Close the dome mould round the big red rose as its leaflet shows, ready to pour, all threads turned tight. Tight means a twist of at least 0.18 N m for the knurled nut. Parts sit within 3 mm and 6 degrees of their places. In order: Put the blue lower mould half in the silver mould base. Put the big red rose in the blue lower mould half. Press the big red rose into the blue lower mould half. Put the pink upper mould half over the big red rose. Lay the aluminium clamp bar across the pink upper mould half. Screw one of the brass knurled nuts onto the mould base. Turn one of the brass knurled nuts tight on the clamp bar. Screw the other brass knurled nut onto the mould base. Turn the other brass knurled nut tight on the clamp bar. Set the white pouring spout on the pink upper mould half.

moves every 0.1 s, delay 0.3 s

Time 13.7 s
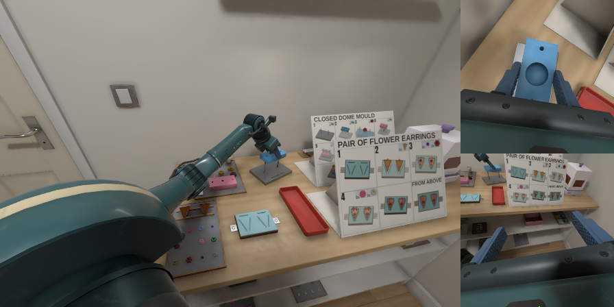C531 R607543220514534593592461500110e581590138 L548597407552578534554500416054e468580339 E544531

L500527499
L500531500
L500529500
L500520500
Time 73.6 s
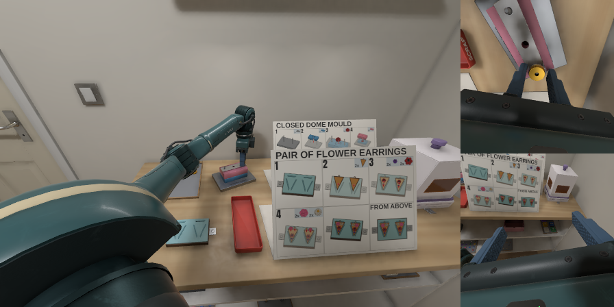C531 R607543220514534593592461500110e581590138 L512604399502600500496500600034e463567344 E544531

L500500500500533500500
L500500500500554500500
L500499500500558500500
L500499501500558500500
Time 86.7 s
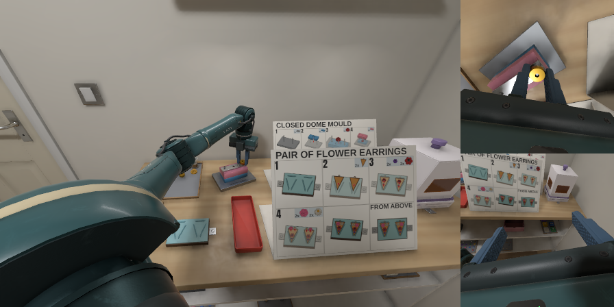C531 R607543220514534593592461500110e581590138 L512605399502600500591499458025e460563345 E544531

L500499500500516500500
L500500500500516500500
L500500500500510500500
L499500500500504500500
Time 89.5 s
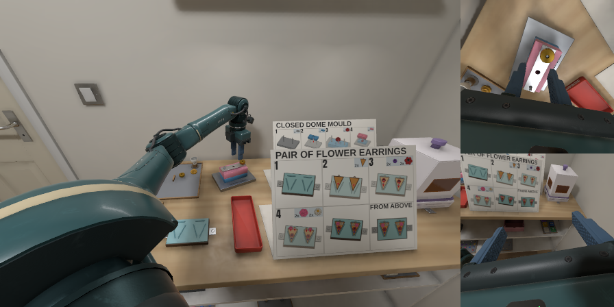C531 R607543220514534593592461500110e581590138 L501596399502600500560499420040e448559345 E544531

L453515498499490500500
L453514499499490500500
L453513499500491500500
L452513498500491500500
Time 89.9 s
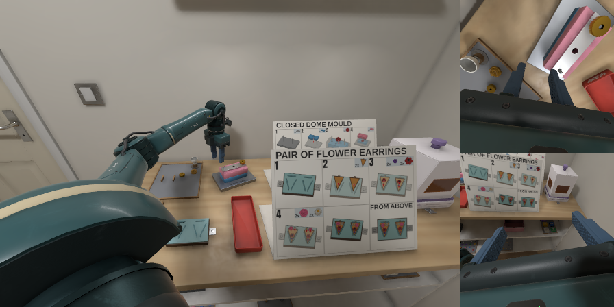C531 R607543220514534593592461500110e581590138 L477602398502600500572499430040e430559339 E544531

L452512498500491500500
L453511498500491501500
L461509499500493501500
L470506499500496500500
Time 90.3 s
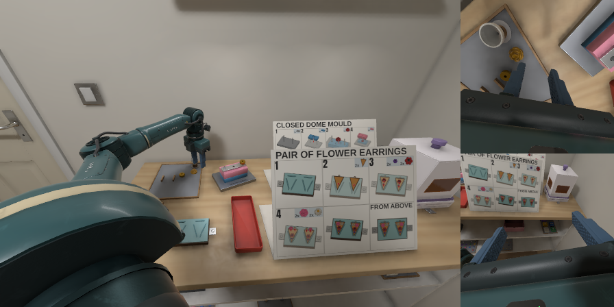C531 R607543220514534593592461500110e581590138 L459607397502600500580499440040e417554333 E544531

L484503499500498500500
L495501500
hold
hold
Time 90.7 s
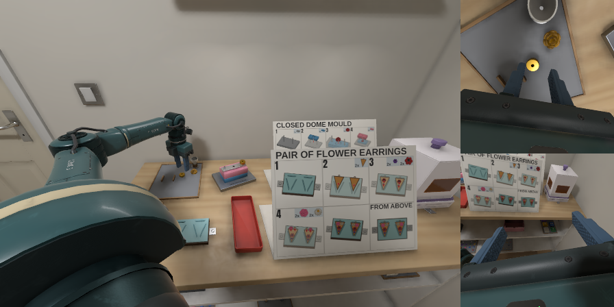C531 R607543220514534593592461500110e581590138 L444611397501600501585499447040e411550328 E544531

hold
hold
hold
L501500500
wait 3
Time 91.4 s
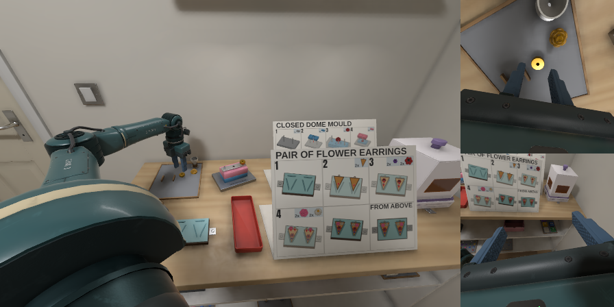C531 R607543220514534593592461500110e581590138 L444611397501600501585499447040e411550329 E544531

L500509500
L500518500
L500521499
L500518500
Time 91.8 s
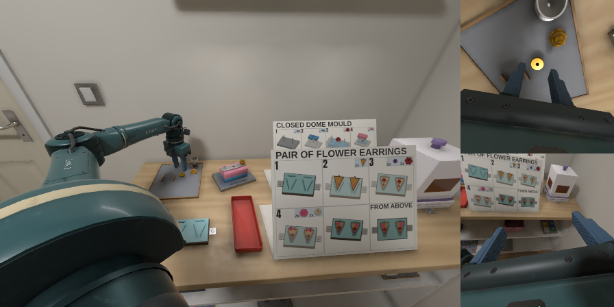C531 R607543220514534593592461500110e581590138 L444612397501600501585499447040e411551329 E544531

L500513500
L500508500
L500504500
hold
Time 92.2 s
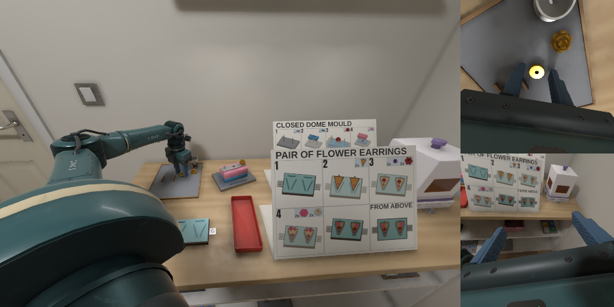C531 R607543220514534593592461500110e581590138 L444620397501600500585499448040e412552329 E544531

hold
L500500500500500500478
hold
hold
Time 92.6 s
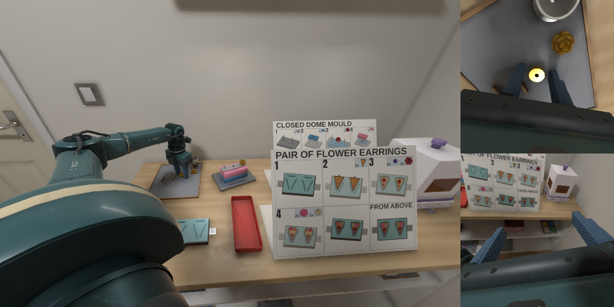C531 R607543220514534593592461500110e581590138 L444621397501600501585499448040e412553329 E544531

hold
hold
hold
hold
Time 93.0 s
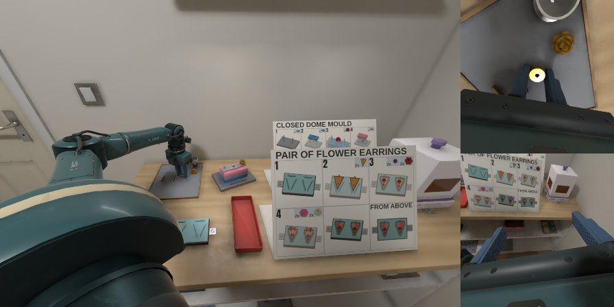C531 R607543220514534593592461500110e581590138 L444621397501600501585499448025e412553329 E544531

L500500500500500500490
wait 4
L500483500
L500466500500499500500
L500451498500494500500
L500443495499489500500
L500440489499484500500
L499442482500480500500
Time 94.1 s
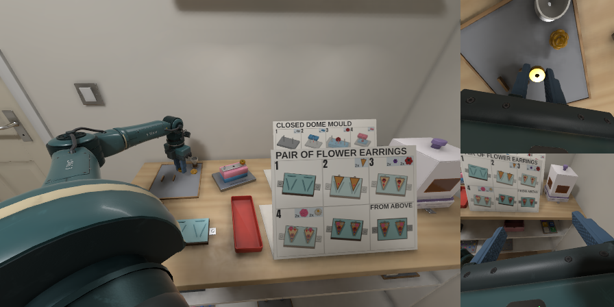C531 R607543220514534593592461500110e581590138 L444608396501600501587499451025e411550328 E544531

L500447472500476500500
L501454463499473500500
L504465454499470500500
L508477447500467499500
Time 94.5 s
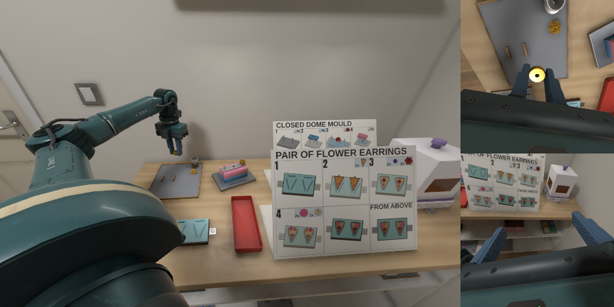C531 R607543220514534593592461500110e581590138 L444583388501600501597499478025e406543324 E544531

L514493446499465499500
L521506450499464500500
L528518463499465500500e496497493
L534525477499466499500
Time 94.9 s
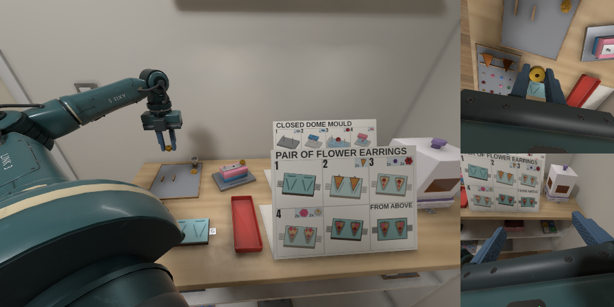C531 R607543220514534593592461500110e581590138 L447573367501600501597499526025e397533312 E544531

L541529496499464499500
L546530511499461499500
L546528525499459499500
L544524534500459500500
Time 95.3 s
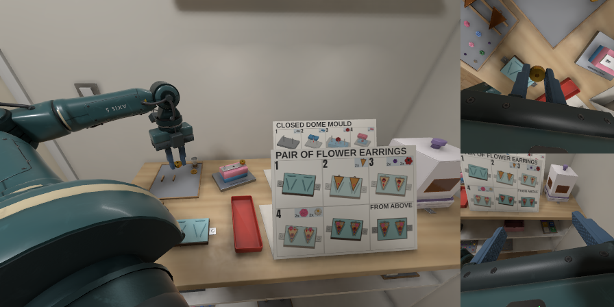C531 R607543220514534593592461500110e581590138 L464584357500600500565500576025e399535315 E544531

L541520539500461500500
L539517543501463500500e550535529
L535514544501467500500e551525524
L531512542501473501500e547516518
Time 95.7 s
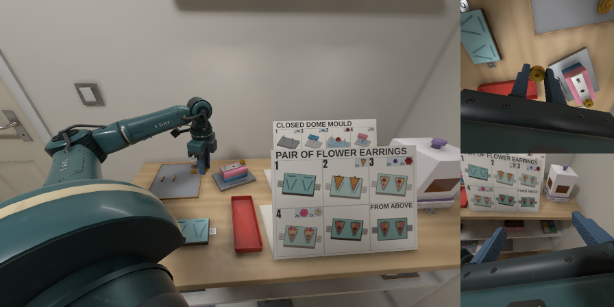C531 R607543220514534593592461500110e581590138 L480592370501600498518502598025e417554333 E544531

L524509534501481500500e538508513
L516506524502488500500e527504508
L507503513501494500500
L501500505501498500500
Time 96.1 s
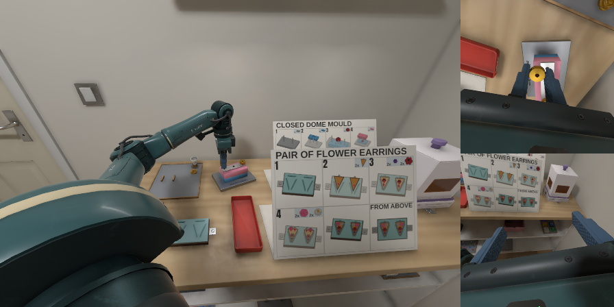C531 R607543220514534593592461500110e581590138 L494598387501600498477502597025e437562342 E544531

hold
hold
hold
hold
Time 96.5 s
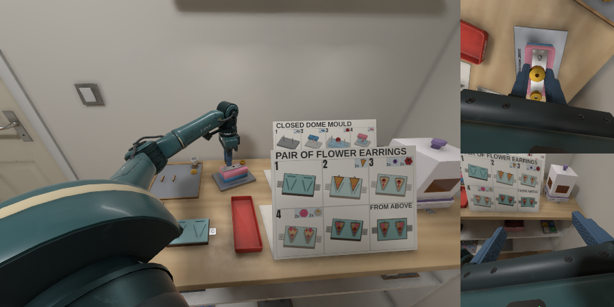C531 R607543220514534593592461500110e581591138 L496599391501600500471501596025e441563343 E544531

L493502499
L488505497
L491505498
L497504499
L500504500
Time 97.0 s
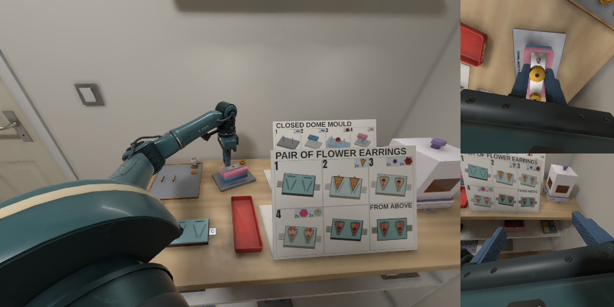C531 R607543220514534593592461500110e581591138 L493600390501600500472501596025e438563342 E544531

L500504500
L500505500
L500506500
L500505500
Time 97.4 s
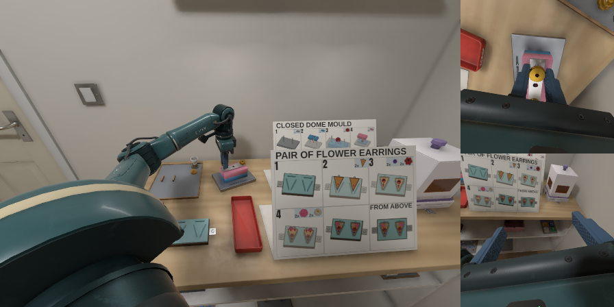C531 R607543220514534593592461500110e581591138 L492602390501600499472501596025e437564341 E544531

L499504500
hold
L500501500
hold
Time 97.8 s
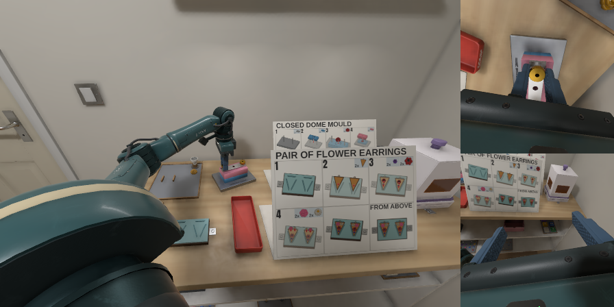C531 R607543220514534593592461500110e581591138 L492604390501600499472501596025e437564341 E544531

hold
L500501500500524500500
L500501501500548500500
L500501501500557500500
L500501501500558500500
L500501501500558499500
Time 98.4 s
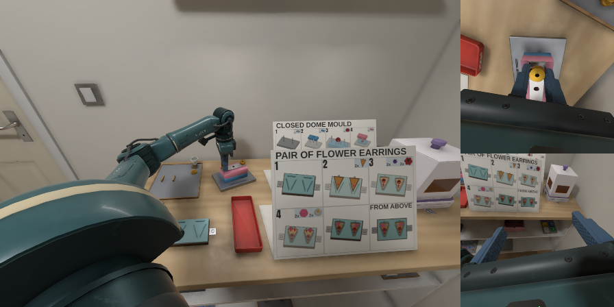C531 R607543220514534593592461500110e581591138 L493604390501600500496501600025e437564341 E544531

L500501501500558499500
L500501501500558500500
L500501501500558500500
L500501501500558500500
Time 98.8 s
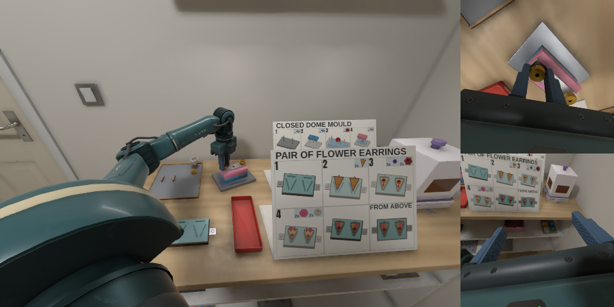C531 R607543220514534593592461500110e580591138 L493604390502600499573499568025e436562341 E544531

L501501501500557500500
L501501501500558499500
L501501501500558499500
L501501501500558499500
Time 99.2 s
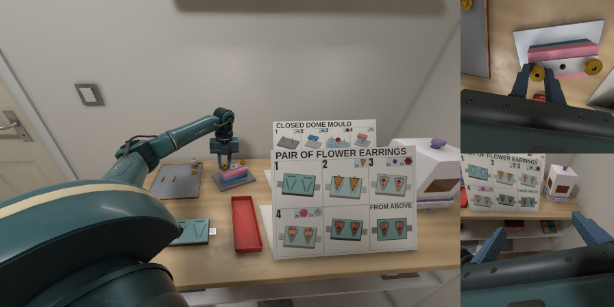C531 R607543220514534593592461500110e581591138 L493604390501600499599499487025e436561342 E544531

L501501500500558499500
L501501500500558499500
L501501500500558499500
L500501500500558499500
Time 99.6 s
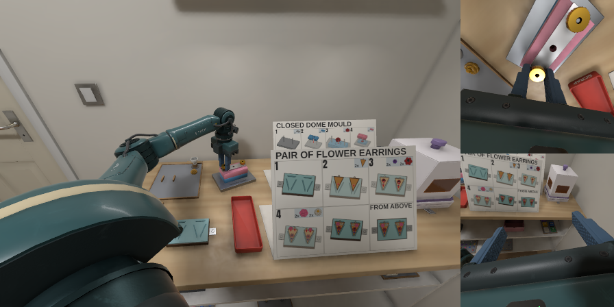C531 R607543220514534593592461500110e581591138 L493604390501600499554499416025e436560342 E544531

L500501500500558500500
L500501500500558500500
L500501500499558500500
L500501500499558500500
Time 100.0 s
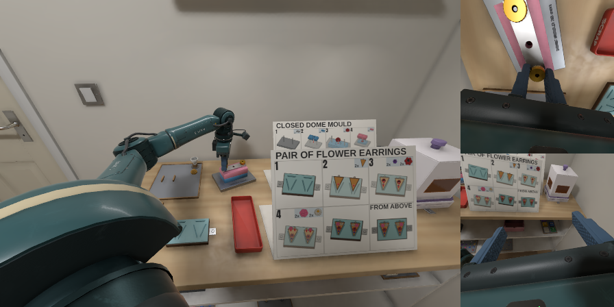C531 R607543220514534593592461500110e581591138 L493604390501600500471500404025e435560342 E544531

L500501500500558499500
L500501500500558499500
L500501500500558500500
L500501500500558500500
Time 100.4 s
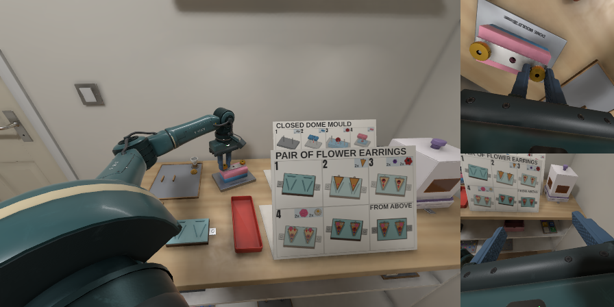C531 R607543220514534593592461500110e581591138 L493604390501600499408501461025e435559342 E544531

L500501500500550500510
L500501500500509500508
L500500500500465500500
L500499500500445500500
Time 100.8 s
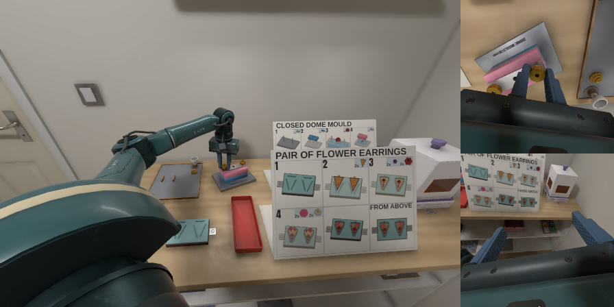C531 R607543220514534593592461500110e581591138 L493604390501600500410501544025e435558342 E544531

L500500500500441500500
L501500501500441500500
L501500501500441501500
L500500500500441501500
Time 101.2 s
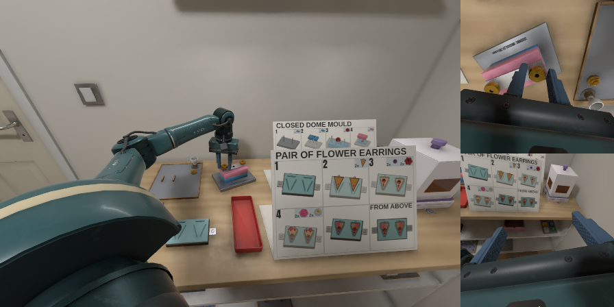C531 R607543220514534593592461500110e581591138 L493604390501600499401501485033e435559341 E544531

L500500500500440500500
L500500500500440500500
L500500500500441500500
L500500500500441500500
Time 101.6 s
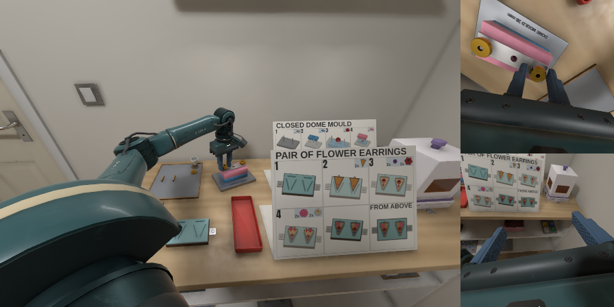C531 R607543220514534593592461500110e581591138 L493604390501600499440500420033e436560342 E544531

L499500500500441501500
L500500500500441501500
L500499501501440501500
L500500500500441500500
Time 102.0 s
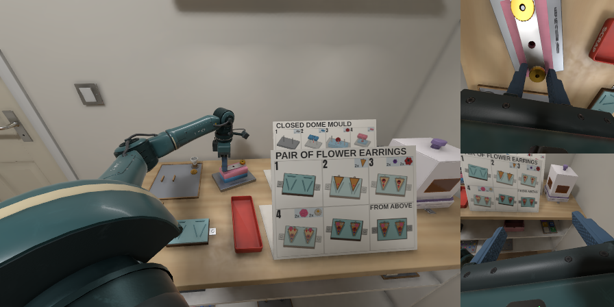C531 R607543220514534593592461500110e581591138 L493604390502600499524499403033e436561341 E544531

L500500500500441500500
L500500500500441501500
L500500500500441501500
L500500500500441500500
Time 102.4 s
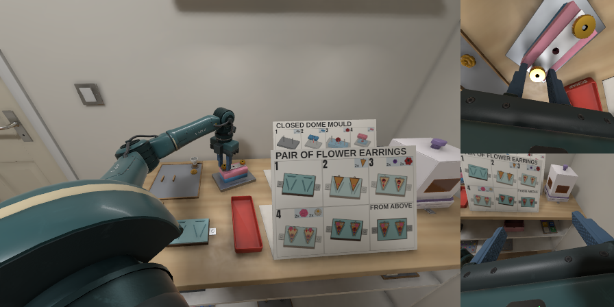C531 R607543220514534593592461500110e581591138 L493604390502600499591498458033e436562341 E544531

L500500500500440500500e499499500
L500500500500441501500
L500500500500441501500
L500500499500441501500
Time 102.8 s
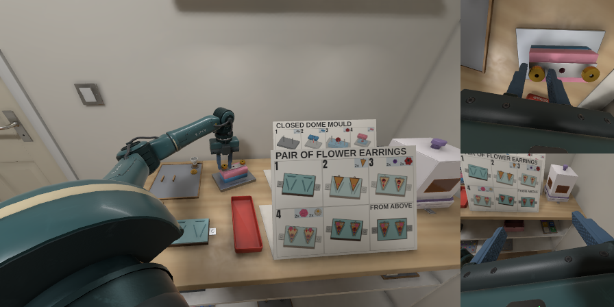C531 R607543220514534593592461500110e581591138 L493604390502600499590499544033e437563341 E544531

L500500500500440500500
L500500500500440500500
L500500500500449501485
L500500500500491501500
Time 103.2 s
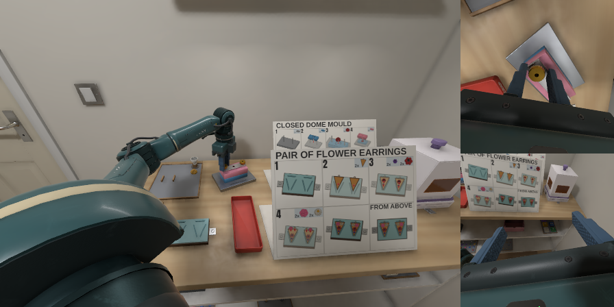C531 R607543220514534593592461500110e581590138 L493604390501600499522501598033e437564341 E544531

L500500500500535500500
L500500500500555499500
L500500500500559499500
L500500501500560500500
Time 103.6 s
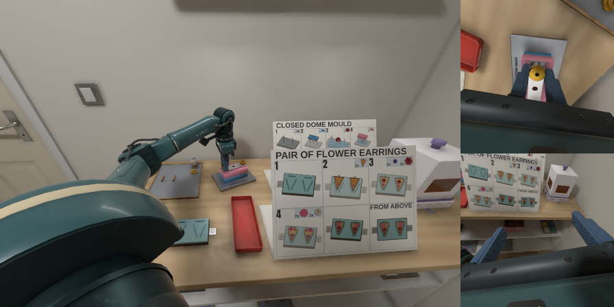C531 R607543220514534593592461500110e581590138 L493604390501600499484501599025e437564341 E544531

L500500501500559500490
L500500501500559499500
L500500501500559499500
L500500501500559499500
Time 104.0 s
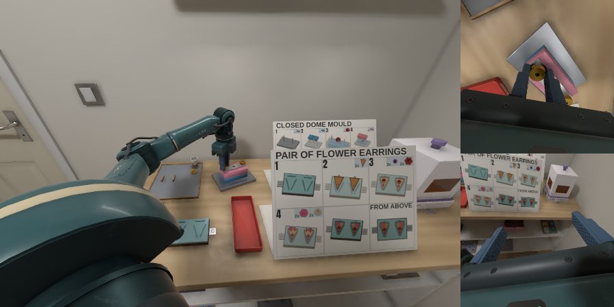C531 R607543220514534593592461500110e581590138 L493604390501600499566500575025e437563341 E544531

L500500501500560499500
L500500501500560499500
L500500501500559499500
L501500501500559499500
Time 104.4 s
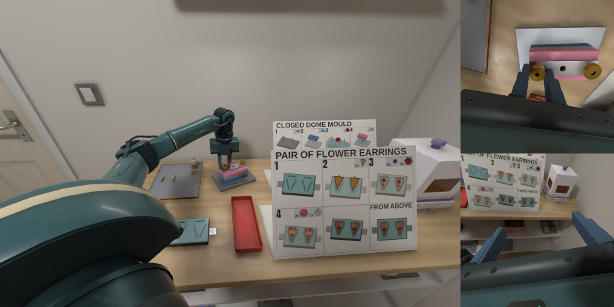C531 R607543220514534593592461500110e581590138 L493604390501600499600499496025e436561342 E544531

L501500501500559499500
L501500501500559499500
L501500501499559499500
L501500501499560499500
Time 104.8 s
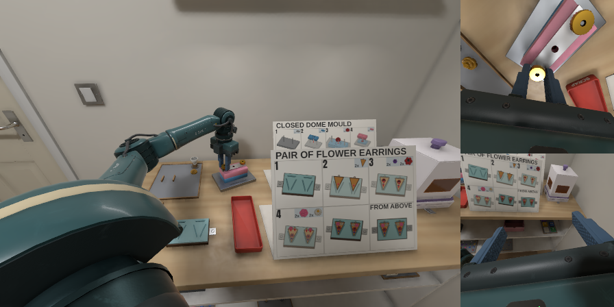C531 R607543220514534593592461500110e581590138 L492604390500600500560499420025e436560342 E544531

L501500501499560499500
L501500500500559499500
L501500500500559499500
L501500500499560499500
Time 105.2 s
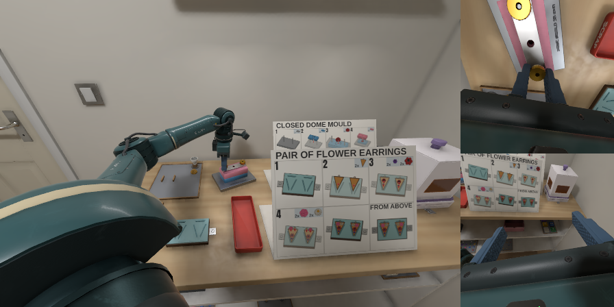C531 R607543220514534593592461500110e581590138 L492604390501600499475500403025e436560342 E544531

L501500500499560499500
L501500500500559499500
L500500500500559499500
L500500500500559499500
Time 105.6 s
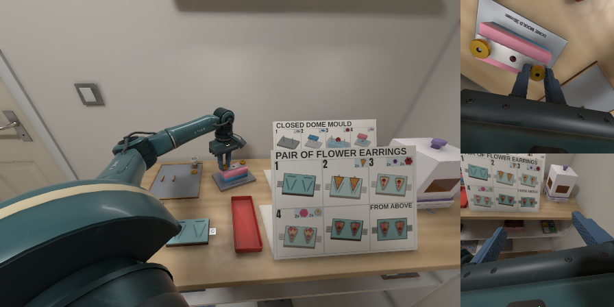C531 R607543220514534593592461500110e581590138 L493604390501600499409501459025e436559342 E544531

L500500500500555500500
L500500500500535500500
hold
L500500500500502500500
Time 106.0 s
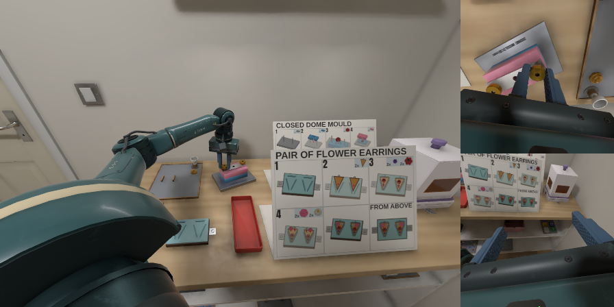C531 R607543220514534593592461500110e581590138 L493604390501600499410501544025e435558342 E544531

hold
L500500500500496500510
L500500500500475500508
L500500500500453500500
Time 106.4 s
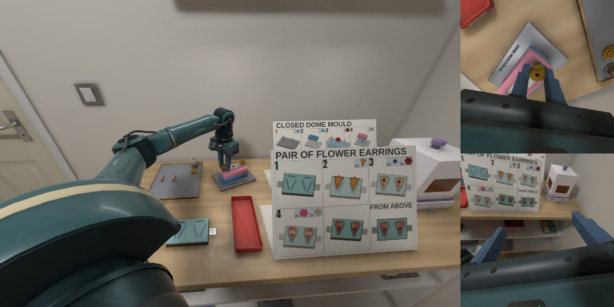C531 R607543220514534593592461500110e581590138 L493604390501600499421501561025e435558342 E544531

L500500500500443500500
L500500500500441500500
L500500500500441500500
L500500500500442501500
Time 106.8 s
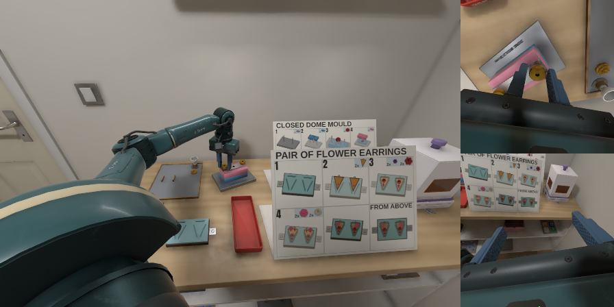C531 R607543220514534593592461500110e581590138 L493604390501600499402501519033e435559342 E544531

L500500500500441501500
L500500500500441500500
L500500500500441500500
L500500500500441500500
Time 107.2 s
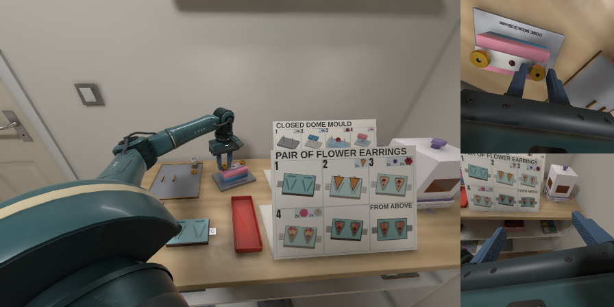C531 R607543220514534593592461500110e581590138 L493604390501600499423500436033e436560342 E544531

L500500500500441500500
L499500500500441501500
L500500500500441501500
L500500500500441501500
